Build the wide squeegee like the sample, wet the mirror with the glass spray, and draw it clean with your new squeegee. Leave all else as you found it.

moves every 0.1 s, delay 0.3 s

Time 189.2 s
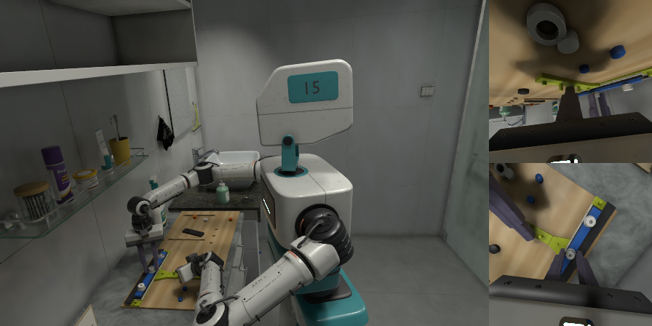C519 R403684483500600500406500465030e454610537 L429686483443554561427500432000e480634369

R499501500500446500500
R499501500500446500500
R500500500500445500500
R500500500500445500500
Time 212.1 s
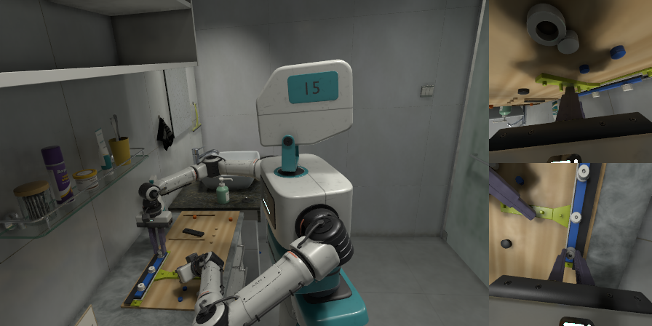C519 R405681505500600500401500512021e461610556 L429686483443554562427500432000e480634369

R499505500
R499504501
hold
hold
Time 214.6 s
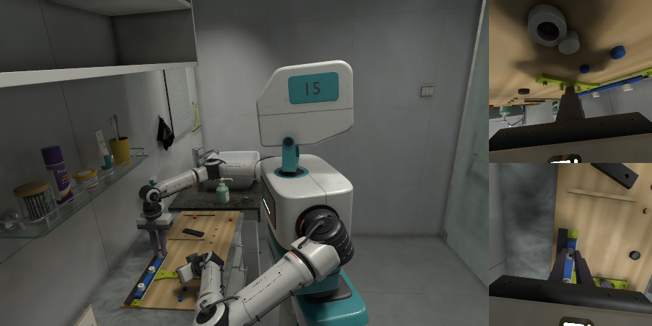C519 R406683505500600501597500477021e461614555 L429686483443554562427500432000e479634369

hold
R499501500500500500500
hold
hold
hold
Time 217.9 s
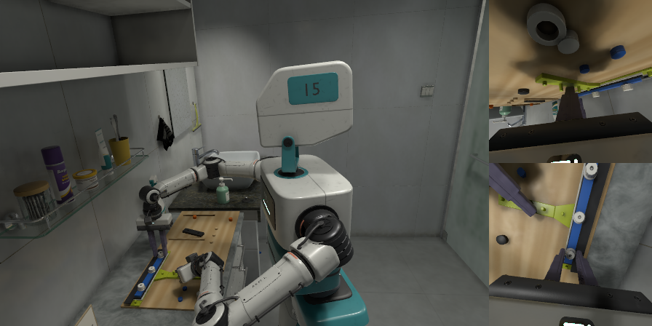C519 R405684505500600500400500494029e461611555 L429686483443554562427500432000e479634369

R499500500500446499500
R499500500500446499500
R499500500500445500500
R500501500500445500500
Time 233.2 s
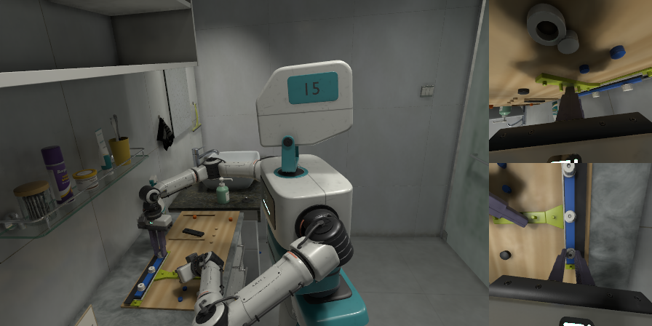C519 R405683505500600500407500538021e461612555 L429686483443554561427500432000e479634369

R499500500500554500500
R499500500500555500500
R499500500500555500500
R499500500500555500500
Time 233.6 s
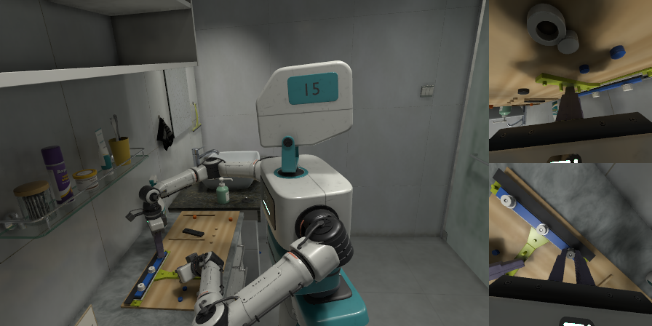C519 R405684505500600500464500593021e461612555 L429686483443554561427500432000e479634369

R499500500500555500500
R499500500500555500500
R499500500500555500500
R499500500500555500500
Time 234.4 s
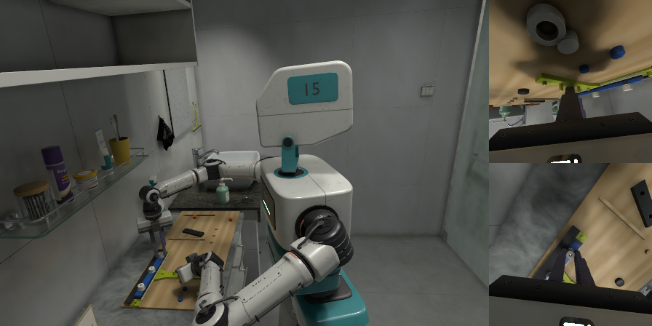C519 R405684505500600500596500528021e461614555 L429686483443554561427500432000e479634369

R499500500500532500500
R499500500501512500500
hold
hold
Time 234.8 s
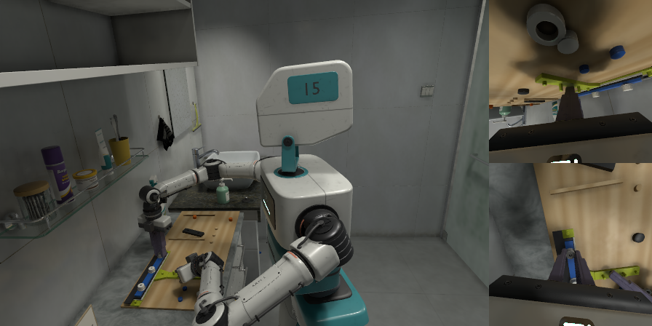C519 R405684505500600500589500455021e461614555 L429686483443554561427500432000e479634369

R499500500500499500510
R499500500500494500508
R499500500500476500500
R500500500500457500500
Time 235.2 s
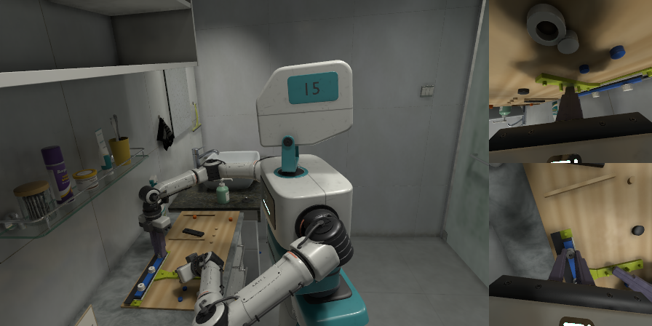C519 R405684505500600500587500451021e461614555 L429686483443554561427500432000e479634369

R501501500500449500500
R500501500500447500500
R499501500500447499500
R499501500500447499500
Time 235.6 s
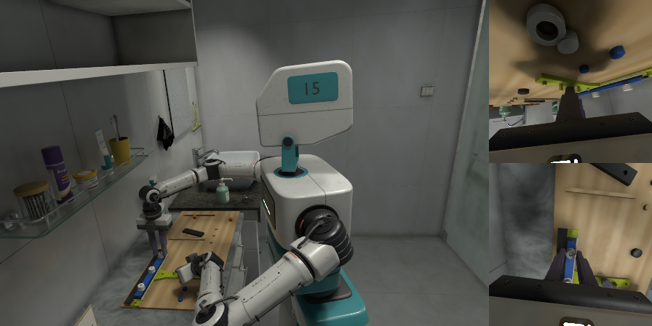C519 R405683505500600500600500493029e461614555 L429686483443554561427500432000e479634369

R500501500500447500500
R500501500500447500500
R499501501500447500500
R499501501500447500500
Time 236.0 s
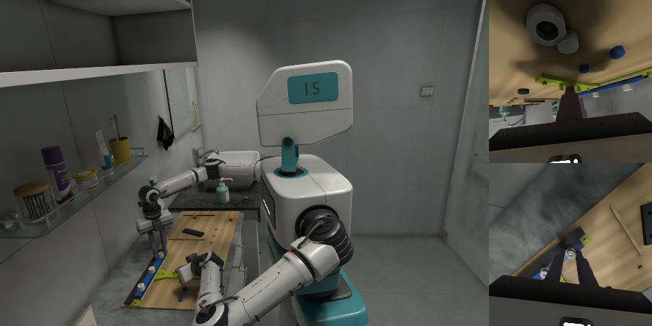C519 R405683505500600500581500558029e461613555 L429686483443554561427500432000e479634369

R499500500500447500500
R500500500500447500500
R500500500500446500500
R499501500500446500500e499494500
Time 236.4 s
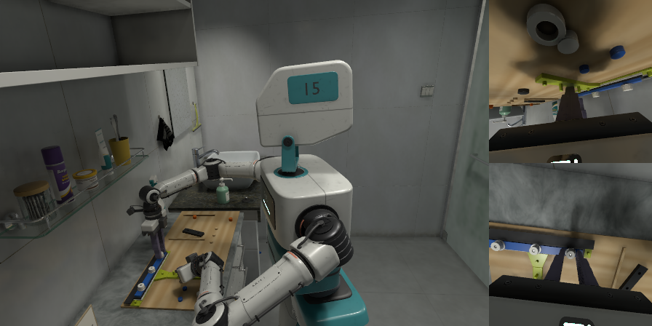C519 R405684505500600500505500600029e461613555 L429686483443554561427500432000e479634369

R499501500500447500500
R499500500500447499500
R499500501500447499500
R500501500500447500500
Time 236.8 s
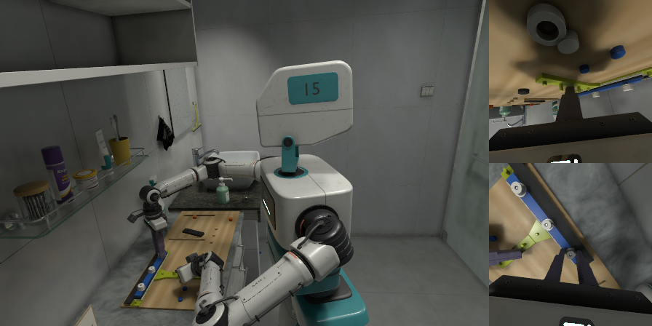C519 R405684505500600500431500573029e461612555 L429686483443554562427500432000e479634369

R500501500500447500500
R500501500500447500500
R499500500500447500500
R499500500501447500500
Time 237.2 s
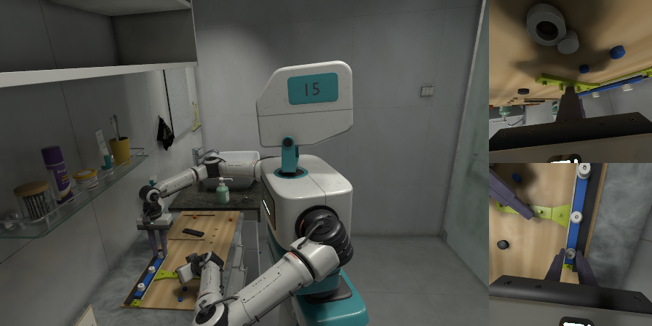C519 R406683505500600500400500502029e461611555 L429686483443554561427500432000e479634369

R499500500501447500500
R500501500500447499500
R500501501500447499500
R499501500500447500500
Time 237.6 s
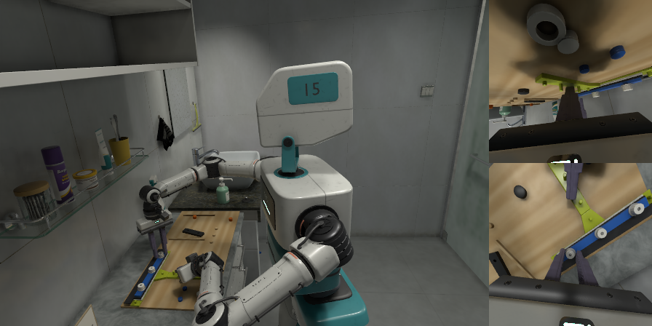C519 R405683505499600500422500437029e461611555 L429686483443554561427500432000e479634369

R499500500500447500500
R499500500500450500481
R500501500500468500500
R500501500501491500500
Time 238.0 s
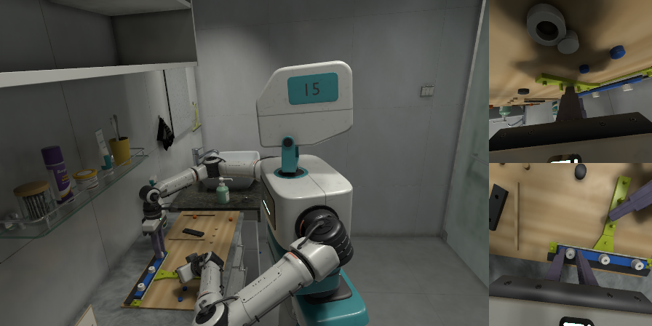C519 R405683505500600500501500400029e461611555 L429686483443554561427500432000e479634369

R500501501501519500500
R499500500500542500500e500497500
R499500500500552500500
R499500500500554500500
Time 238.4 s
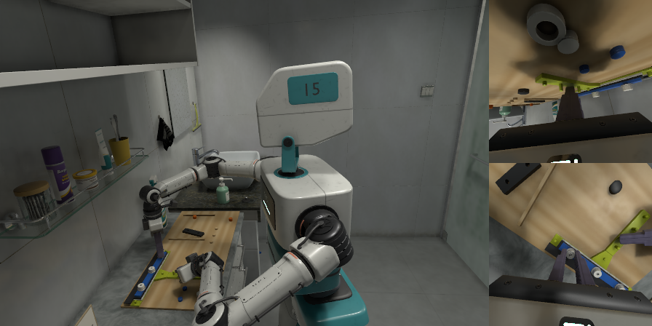C519 R405683505500600500534500406021e461611556 L429686483443554561427500432000e479634369

R499500500500554500500
R499500500500553500500
R499500500500553500500
R499500500500554500500
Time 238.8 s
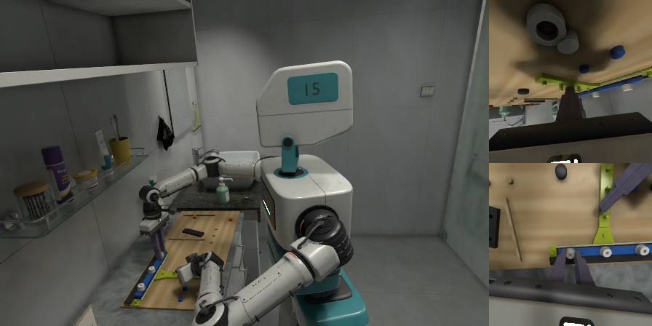C519 R405683505500600500459500409020e461611555 L429686483443554561427500432000e479634369

R499500500500554501500
R499500500500553501500
R499500500500553501500
R499500500500553501500e500497501
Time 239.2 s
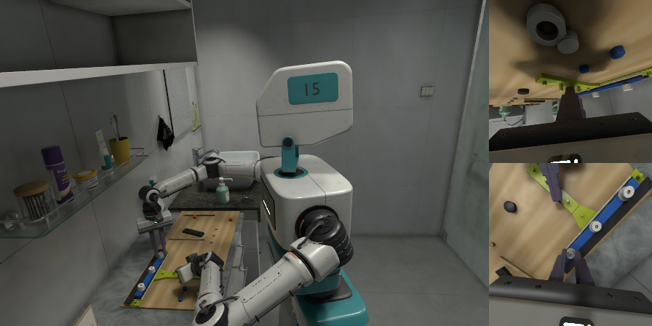C519 R405683505500600500410501457020e461611555 L429686483443554561427500432000e479634369

R499500500500554501500
R499500500500554501500
R500500500500553501500
R500500500500553501500
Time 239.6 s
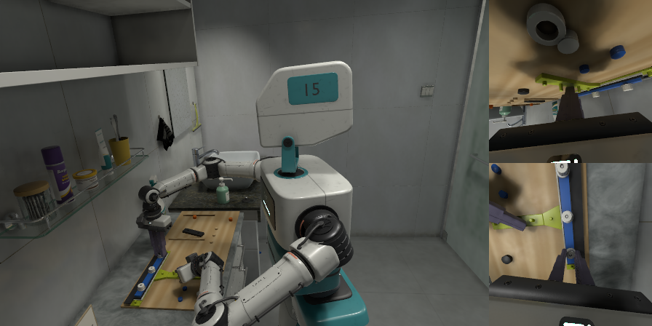C519 R405683505501600500410501544020e461612555 L429686483443554561427500432000e479634369

R500500500500554501500
R500500500500554500500
R500500500500553500500
R500500500500553500500
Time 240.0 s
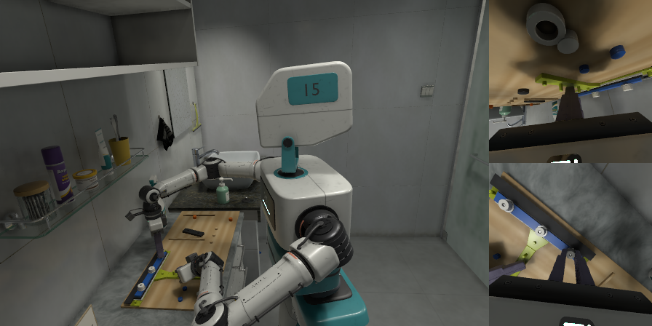C519 R405683505500600500470500595020e461612555 L429686483443554561427500432000e479634369

R500500500500554500500
R500500500500554500500
R500500500500553500500
R500500500500553500500
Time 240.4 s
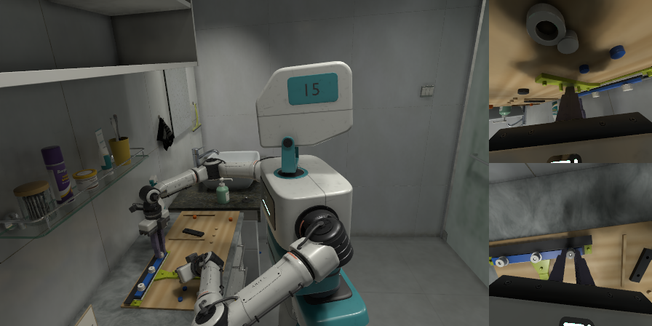C519 R405684505500600500547500588020e461613556 L429686483443554561427500432000e479634369

R499500500500554500500e500497500
R499500500500554500500
R499500500500554500500
R499500500500551500500
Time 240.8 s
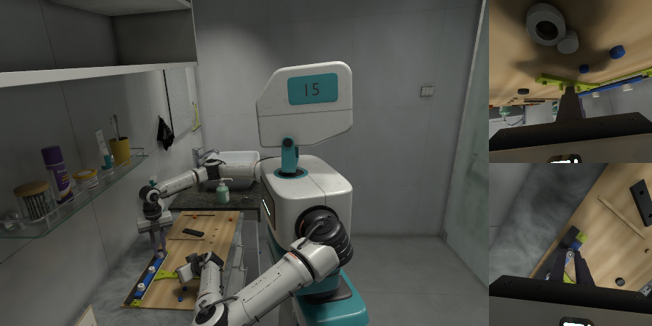C519 R405684505500600500593500537020e461614555 L429686483443554561427500432000e479634369

R499500500500533500500
R499501500500513500500
hold
hold
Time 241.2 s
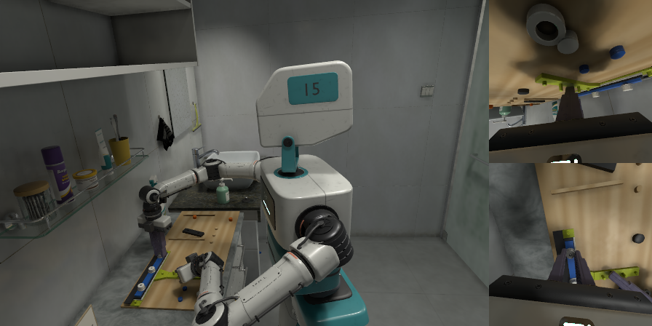C519 R405684505500600500590500456021e461614555 L429686483443554561427500432000e479634369

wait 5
R500502500500499500510
R500502500500495500508
R500502500500476500500
R500502500500457500500
R499501500500448500500
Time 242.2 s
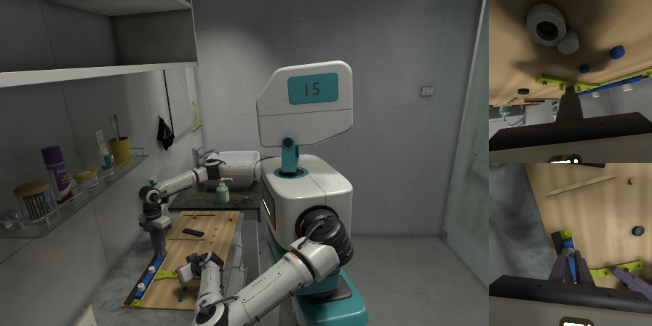C519 R405684505500600500587500451021e461614555 L429686483443554561427500432000e479634369

R499500500500446500500
R499500500500446500500
R500500501500447500500
R499500501500447500500
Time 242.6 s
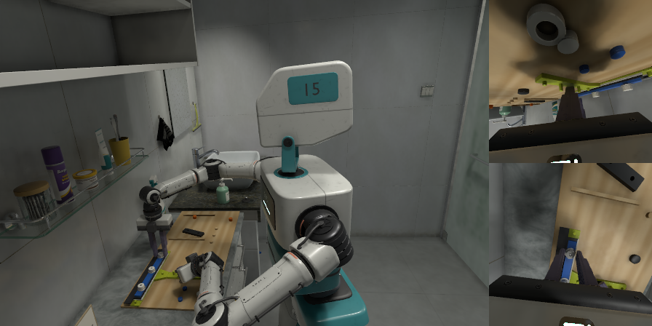C519 R405684505500600500600500502029e461614555 L429686483443554561427500432000e479634369

R499501500501446500500
R499501500501446500500
R500500500500447499500
R500500500500447499500
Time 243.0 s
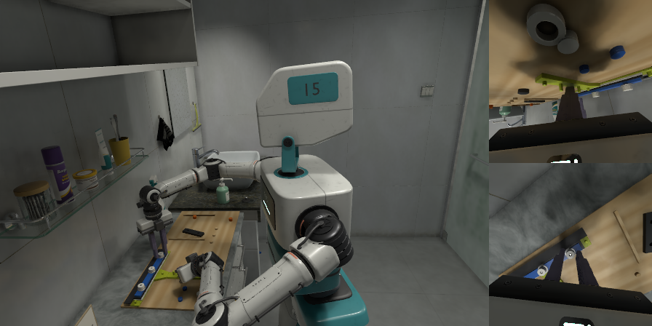C519 R405684505500600500568500574029e461613556 L429686483443554561427500432000e479634369

R499500500500450500481
R499500500500468500500
R499500500500491500500
R500501500500520500500e499497499
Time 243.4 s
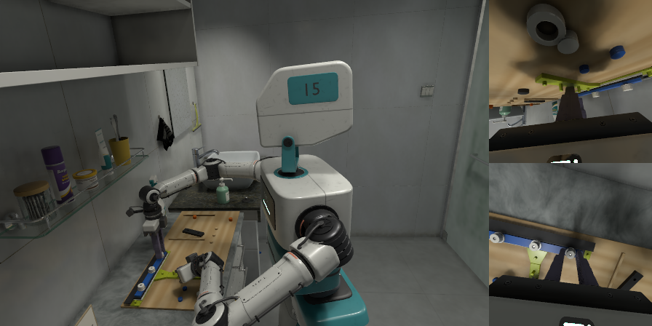C519 R406684505500600500494500600029e461613555 L429686483443554561427500432000e479634369

R500501500500543500500
R500501500499553500500
R499501500499555500500
R499501500500555500500
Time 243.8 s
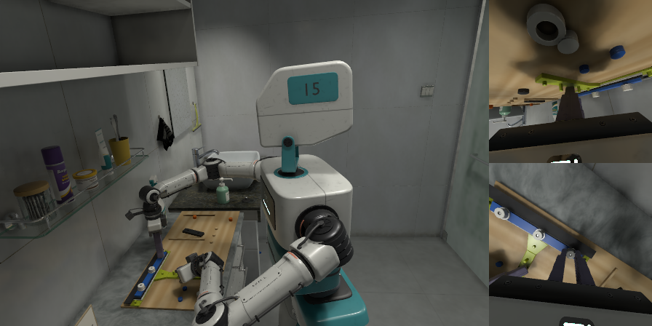C519 R405683505500600500478500598021e461612555 L429686483443554561427500432000e479634369

R499501500500556500500
R500501500500556500500
R499501500500556500500
R499501500500556500500
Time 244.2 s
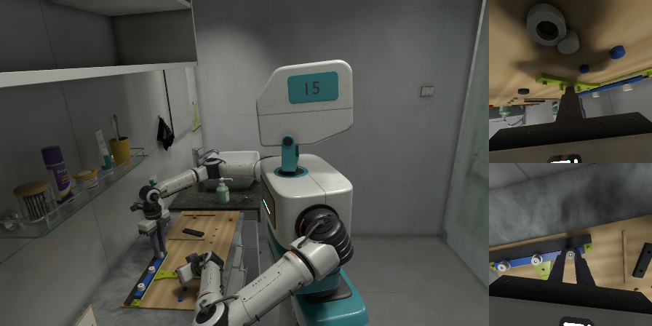C519 R405683505500600500554500584021e461613555 L429686483443554561427500432000e479634369

R499501500500555500500e500499500
R499501500500555500500
R499501500500552500500
R499501500500533500500
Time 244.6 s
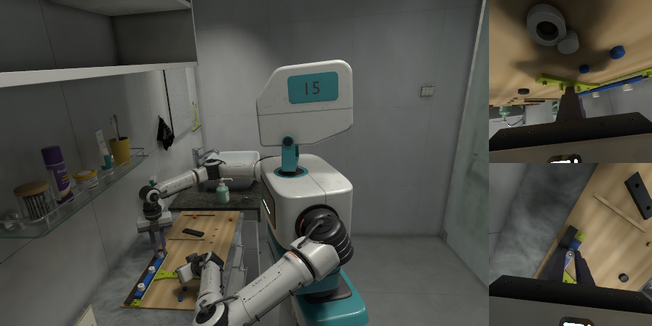C519 R405684505500600500598500518022e461614555 L429686483443554561427500432000e479634369

R500501500500513500500
hold
hold
R500501500500501500510 L500507498
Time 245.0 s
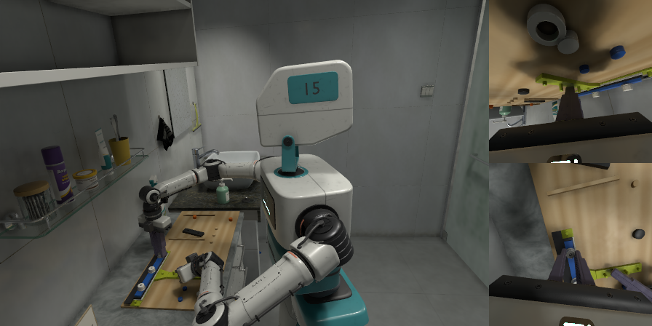C519 R405684505500600500588500453021e461614555 L429686483443554561427500432000e479634369

L501506498
R500500500 L502501497
R500497500 L503495495
R500491500 L504486495
R500485501 L505479494
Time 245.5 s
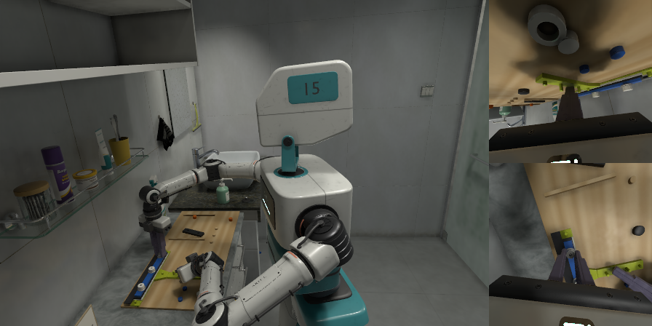C519 R405684505500600500587500451021e461614555 L429686482443555561427500432000e479633369

R500479502 L506476494
R500476504 L507474493
R502477511500499500500 L509471491e500480487
R505482519500499500503 L511469488e501476486
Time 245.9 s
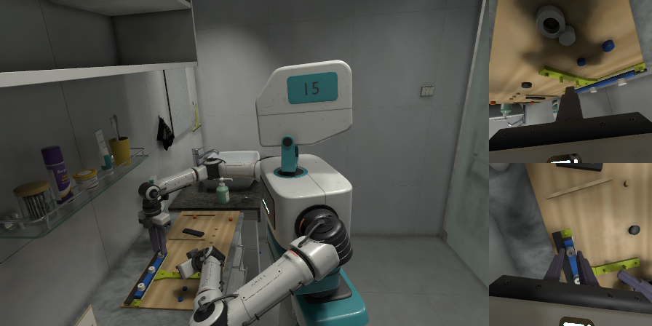C519 R406679505500600500587500450031e461613555 L431679480443556561427500432000e479630366

R507488531500498500500 L514464485e504474482
R510494541500498499500 L517461482e507472480
R511497547500498499500 L519459480e510469478
R511499550500498500500 L519458478501500499540e515468475
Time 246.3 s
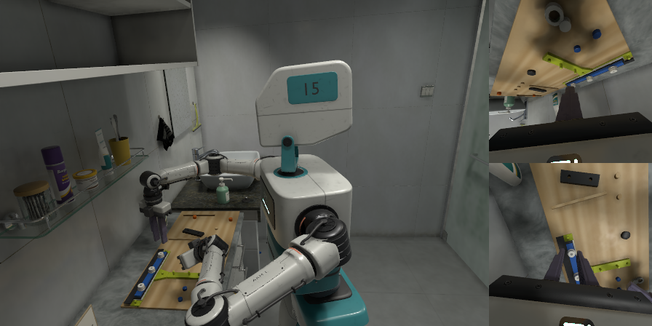C519 R407670511499600500587501452031e463609559 L436666475443556560427500432000e479621361

R512501551500497500500 L517459475503499496540
R513501551 L515461473504499494540
R512501552500498499500 L513463469506498491540
R511500552500497500500 L512464466508498489540
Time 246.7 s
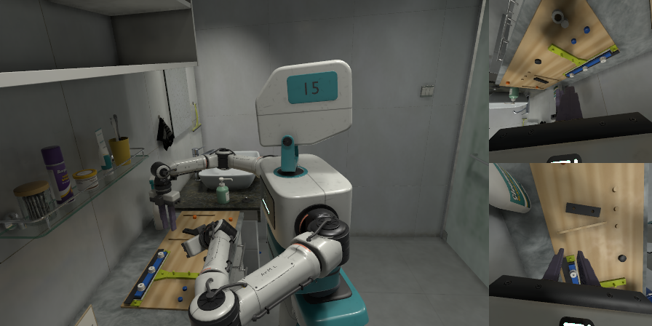C519 R412668532499600500589500454034e473608572 L444648466444556561427502432000e484608351

R512500551500497500500 L511464464510497487540
R512500551501498500500 L509464463511497486540
R511501551501498500500 L508463463511497486540
R511501550500498500500 L508463463511497486526
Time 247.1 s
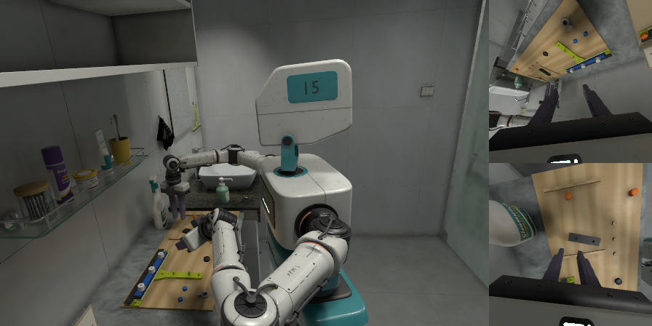C519 R418669555500600499591500458034e486607582 L449632452450557565431518430073e498597337

R511503546500498500500 L508463462511497486500
R510507540501498500500 L508463462511497486500
R507512529 L509463462511497486500
R504516519500499500500 L509463463511497486500
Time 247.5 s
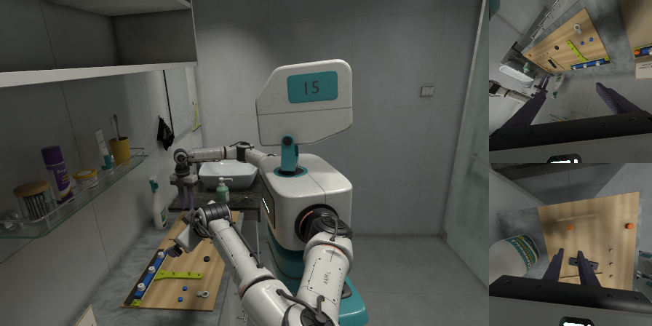C519 R423669577500600499592500461034e496606588 L453616435459556572441543432128e518595326

R502517510 L508465464511497486500
R500516503 L507467466510497487500
R499511500501500500500 L506472471508498489500
R500505500 L504479478506499492500
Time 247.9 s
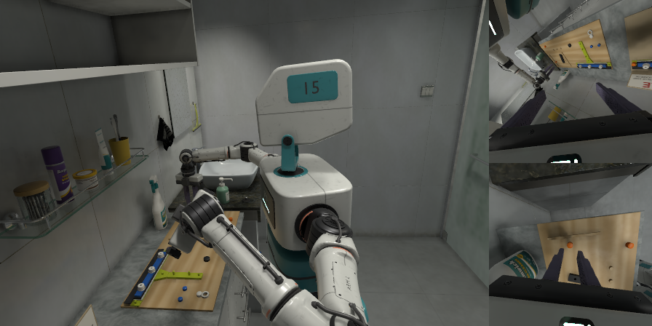C519 R426675588500600499593500463034e501606590 L457600419467552578455564438128e531597322

L502487487504499495500
R500500500 L501494493
hold
hold
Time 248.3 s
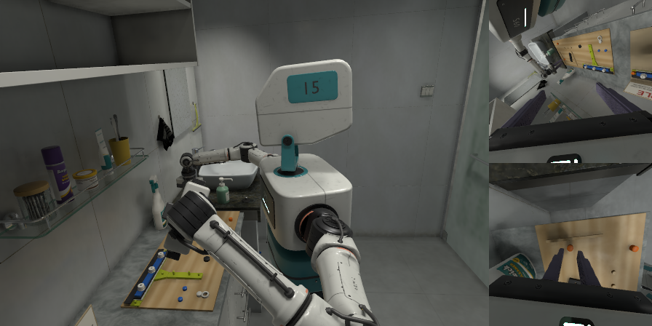C519 R426678588500600500593500463034e501607590 L460589408472548583467576445128e535597322

L499500500500500499500
hold
L500500500
hold
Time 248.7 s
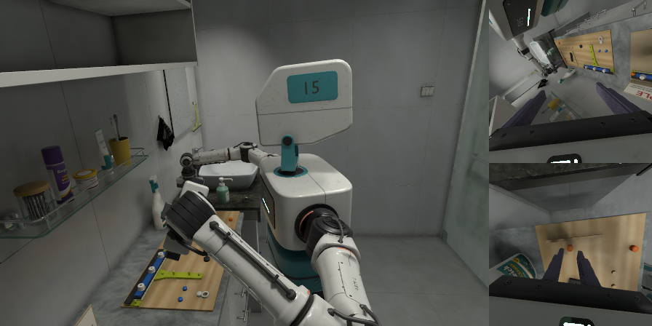C519 R426678588500600500593500463034e501607590 L460588407472548583468577445128e535597322

hold
hold
R501499500
hold
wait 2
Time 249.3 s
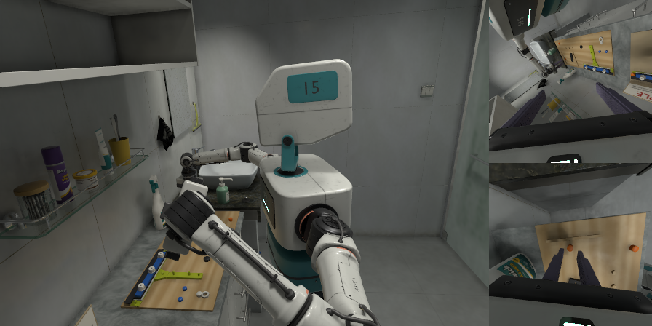C519 R426678588500600500593500463034e501607590 L460588407472548583468577445128e535597322

R499504500
R499509500
R499516500
R498520500
R498518500
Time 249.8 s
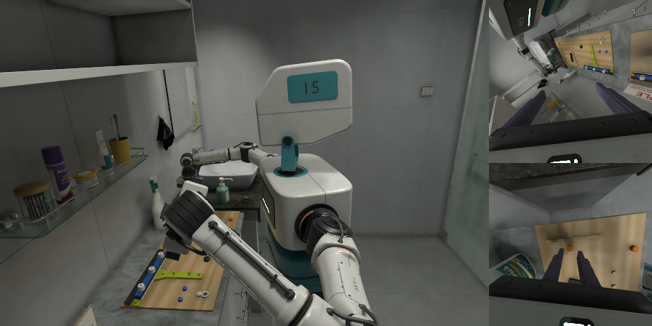C519 R426679588500600500593500463034e501607590 L460588407472548583468577445128e535597322

R500513500
R500508500
R500505500
hold
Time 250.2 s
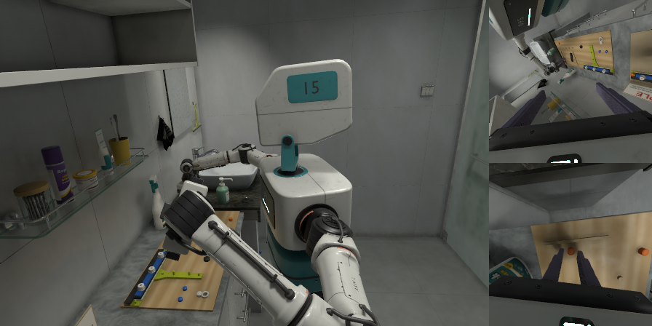C519 R425687588500600500593500463034e500609590 L460588407472548583468577445128e535597322

hold
R500499500500500500475
hold
hold
hold
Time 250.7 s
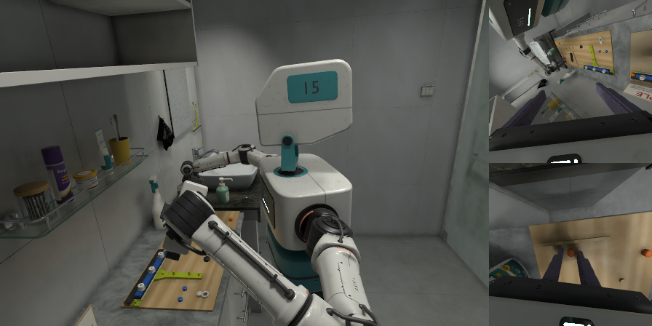C519 R425689588500600500593500463034e500609590 L460588407472548583468577445128e535597322

hold
hold
hold
R500499500
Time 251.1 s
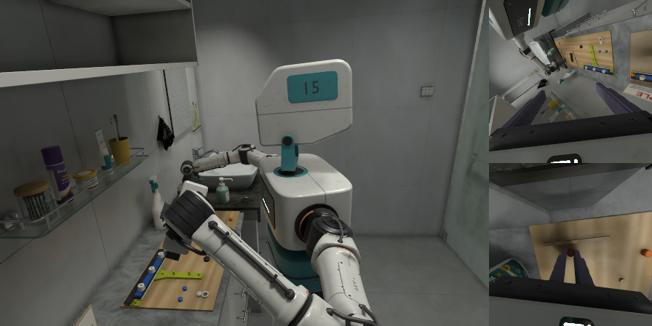C519 R425688588500600500593500463018e500609590 L460588407472548583468577445128e535597322

R500496500
R500488500
R500480500
R500472499
R500468497
R498469490
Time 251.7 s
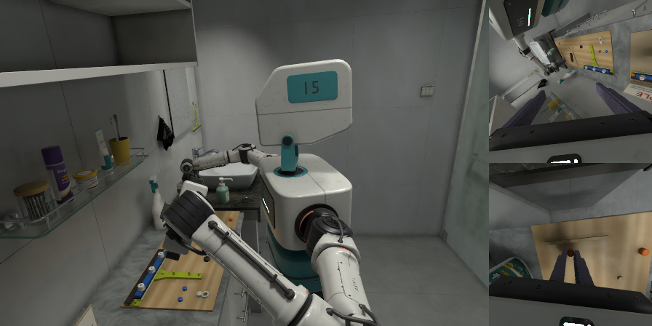C519 R425685588500600500593500463018e500609590 L460588407472548583468577445128e535597322

R497475481
R494484469
R492491459
R491496451e482499492
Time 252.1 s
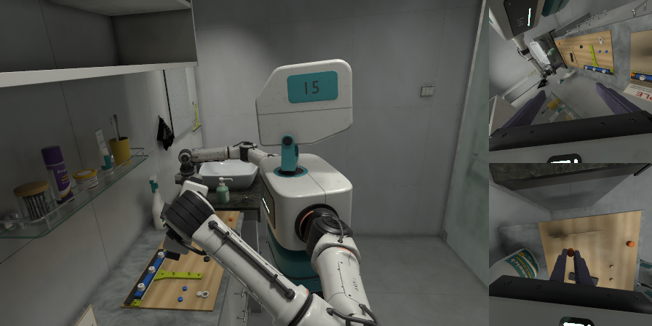C519 R425672585499600500593501463018e500607590 L460588407472548583468577445128e535597322

R491499448e480499490
R491500447e477500487 Le502499500
R491500447
R491500448
